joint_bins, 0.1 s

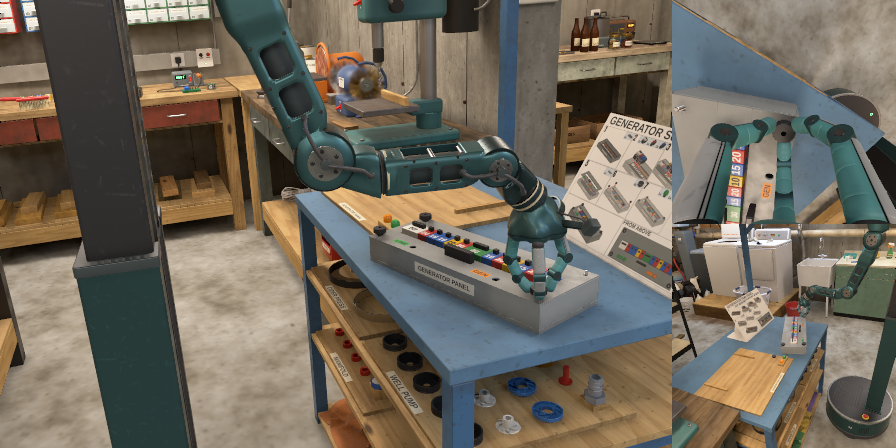R joints 9 13 78 9 -48 164, 534 -59 83, 7 -3 -100, -100 -6 -7, 22, tips 0 -19 152, 16 9 152, -17 10 152. Torso joints 828. Base. Camera -8 -963 576, 20 92 -34, 97 -24 -6

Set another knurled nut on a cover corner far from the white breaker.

131 133 122 145 116 99 40 128 128 128 129 129 128 128 128 128 128 128 128 128
